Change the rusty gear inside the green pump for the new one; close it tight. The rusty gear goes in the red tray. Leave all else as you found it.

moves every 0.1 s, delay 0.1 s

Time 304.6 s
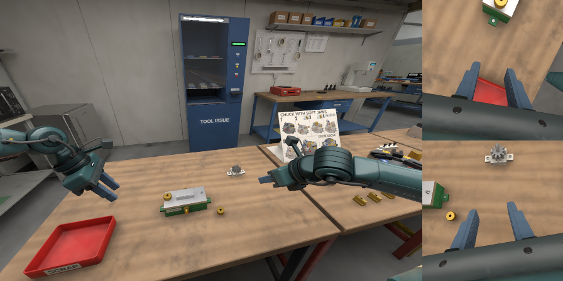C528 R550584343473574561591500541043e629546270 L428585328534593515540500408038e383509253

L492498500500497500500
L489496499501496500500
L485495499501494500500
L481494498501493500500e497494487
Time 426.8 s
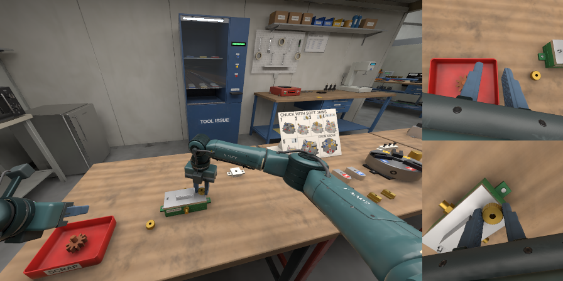C528 R493611350500600499593500463029e561558319 L410584313500574567600501500030e367546216

R499500500500557500500
R500500500500553500500
R500500501500534500500
R500500500500514500500
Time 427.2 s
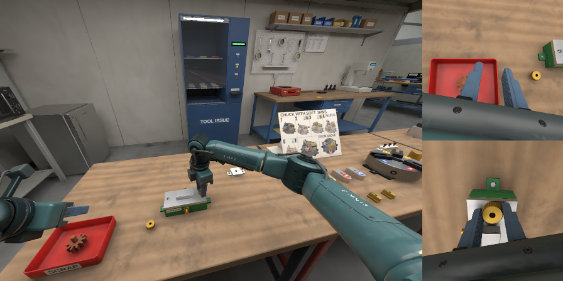C528 R493611350500600499537499407030e560560319 L410584313500574567600500500030e367546216

hold
hold
R500500500500515501500
R500500500500527501500
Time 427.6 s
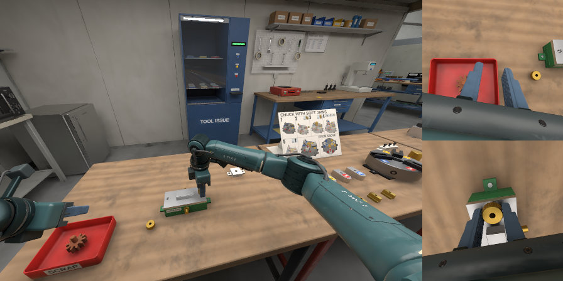C528 R493611350500600499526499403029e560560319 L410584313500574567600500500030e367546216

R500500500500520500500
hold
R500500500500503500500
hold
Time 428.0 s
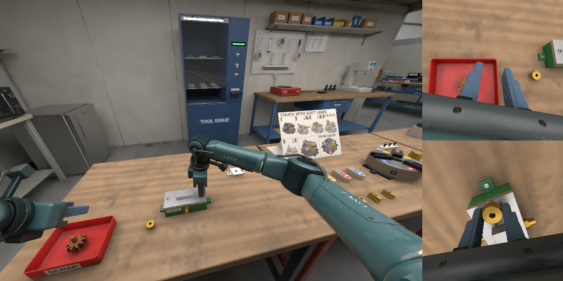C528 R492611350500600499502499400029e560561319 L410584313500574567600500500030e367546216

R500500500500502500510
R500500500500502500507
hold
hold
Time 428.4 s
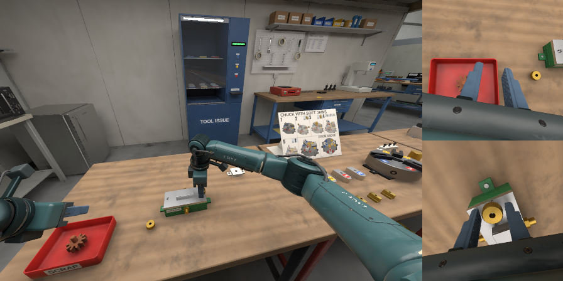C528 R492611350500600499500499400035e560561319 L410584313500574567600500500030e367546216

R500498500 L502501501499500500500
R501488500 L511505503493500500500e499502522
R502477500 L522510507487500500500e501505543
R508470499502498499500 L533515511484500500500e505508558
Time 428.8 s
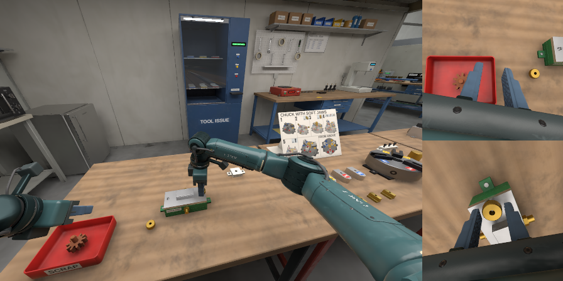C528 R493607351500600500500500400035e561560319 L414586315500579562600500500030e367546220

R516469498504496498540 L541519514483500500500e512510567
R528476496507492498540 L545519516484500500500e521509570
R539485495510488498540 L547519516484500500500
R545490494512487497540 L546522515484500500500
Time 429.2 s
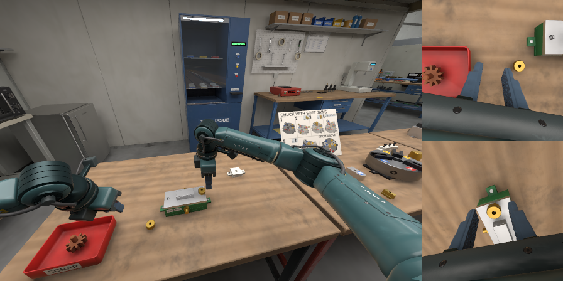C528 R502595349502600508509508401051e568554319 L431594321500591541600500500030e372550247

R545491494513486497540 L542526514484501500514
R543492494513486498540 L531532509484501500500
R543492494512486499537 L519535503484500500500
R542492494512486500500 L509529499484500500500
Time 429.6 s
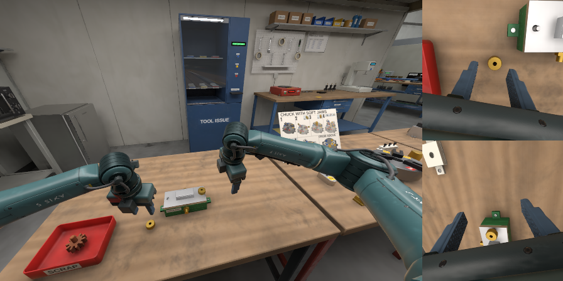C528 R521591347501596528529527408087e589552313 L447606326500599517600500500044e386555270

R542491494512486500500 L503521497485500500500
R540492493512486501500 L500511498491500500500
R537492494512486502500
R532492495512486502500
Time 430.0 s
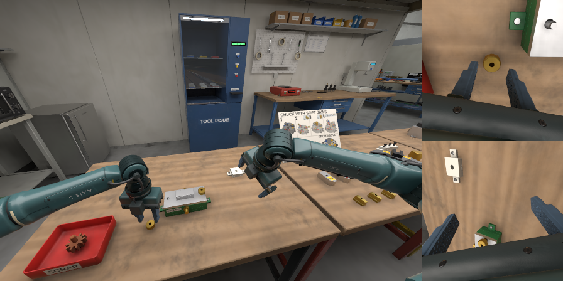C528 R539588344492589545547543423110e611551298 L448614325500600499600500500044e393559275

R526494496511486502500
R519495497511486503500 L500500500
R512496499511486503500
R506497499507491502500
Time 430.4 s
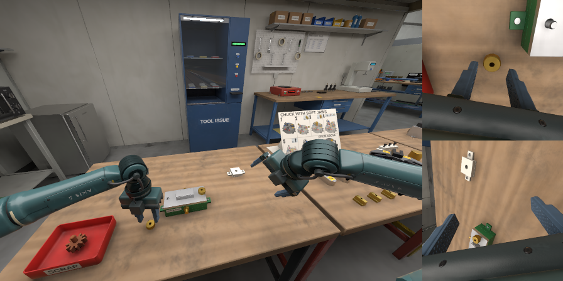C528 R549585342478579557560557444110e626547277 L448614325500600500600500500044e393559275

hold
hold
hold
L500508500500498500496
